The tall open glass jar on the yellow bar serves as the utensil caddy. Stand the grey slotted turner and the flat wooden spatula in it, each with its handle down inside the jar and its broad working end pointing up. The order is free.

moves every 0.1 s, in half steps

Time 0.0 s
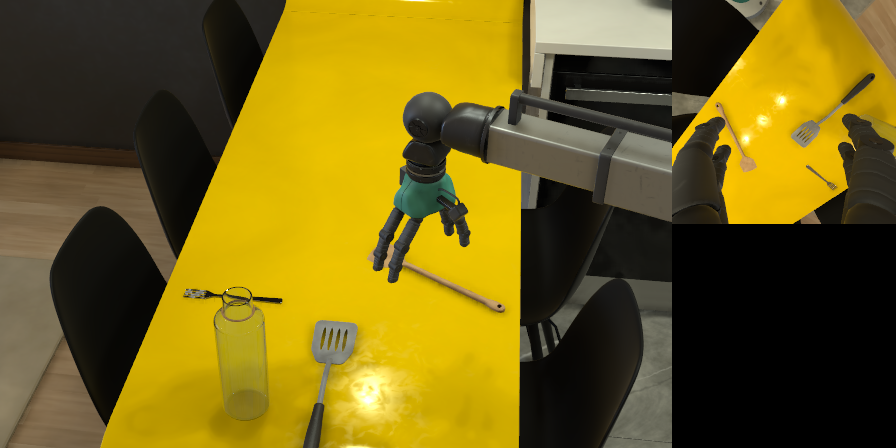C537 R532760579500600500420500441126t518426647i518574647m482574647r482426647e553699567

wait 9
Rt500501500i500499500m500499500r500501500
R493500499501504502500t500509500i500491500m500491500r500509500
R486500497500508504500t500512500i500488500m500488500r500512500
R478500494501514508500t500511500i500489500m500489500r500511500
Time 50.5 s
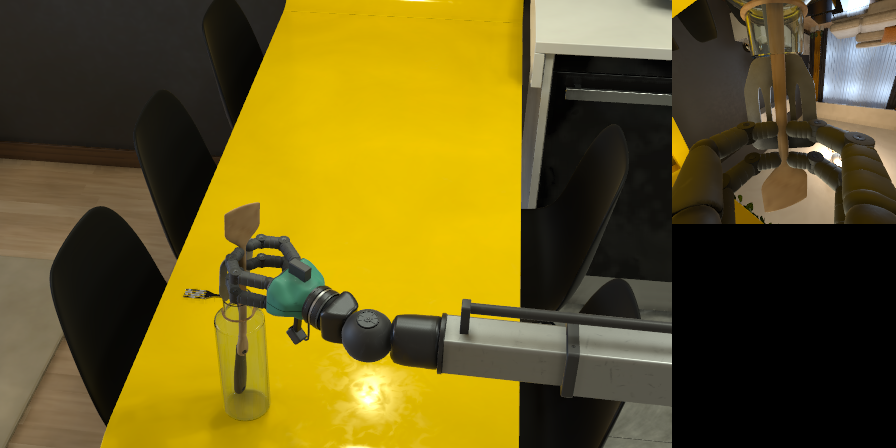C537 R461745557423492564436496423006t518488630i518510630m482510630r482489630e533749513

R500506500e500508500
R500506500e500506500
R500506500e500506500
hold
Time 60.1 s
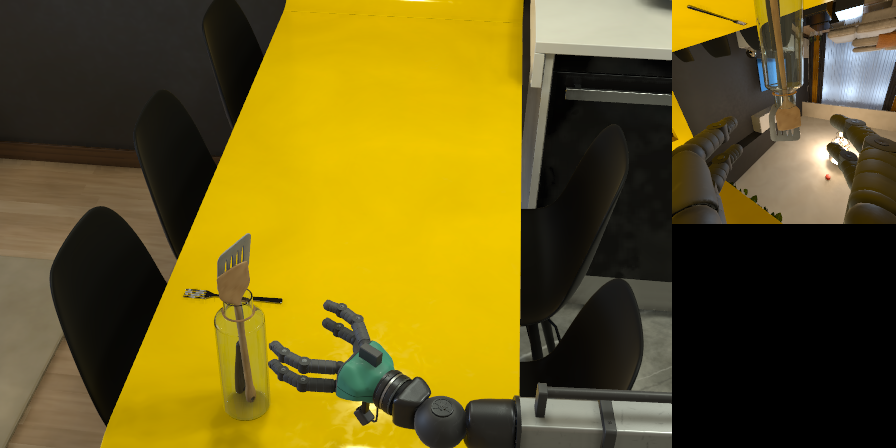C537 R486767538423492564436496423103t518440647i518560646m482560647r482441647e558772497

hold
hold
hold
hold
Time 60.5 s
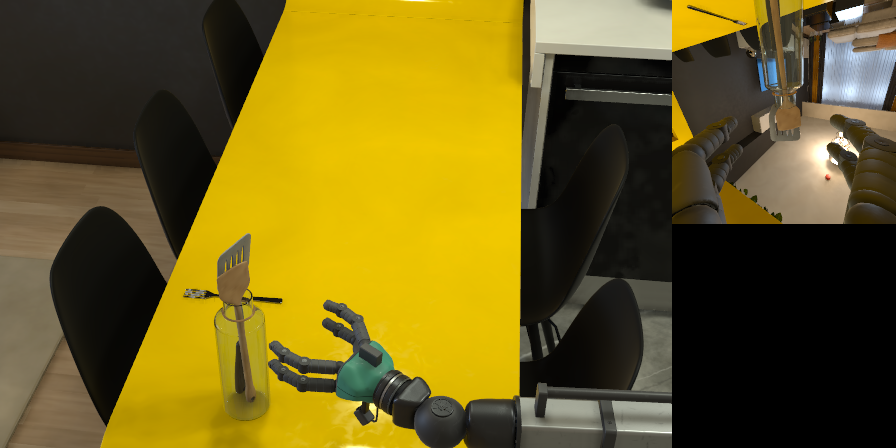C537 R486767538423492564436496423103t518440647i518560646m482560647r482441647e558772497

done
